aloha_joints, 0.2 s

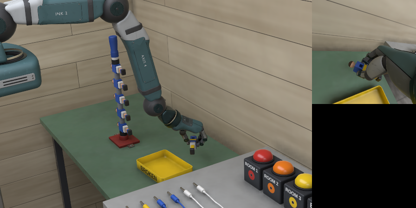R joints 10 84 85 -32 36, 650 -75 788, 26 32 -91, 78 -62 0, 17, tips 15 29 124, 21 61 125, 5 62 126. Torso joints 832. Base. Camera -279 -1469 1600, 46 81 -37, 85 -52 -8
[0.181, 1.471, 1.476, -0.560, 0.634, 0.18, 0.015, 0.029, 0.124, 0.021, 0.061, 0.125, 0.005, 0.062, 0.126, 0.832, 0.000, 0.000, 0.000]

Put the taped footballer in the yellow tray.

[0.158, 1.404, 1.688, -0.706, 0.632, 0.02, 0.016, 0.045, 0.120, 0.021, 0.051, 0.122, 0.004, 0.056, 0.123, 0.832, 0.000, 0.000, 0.000]
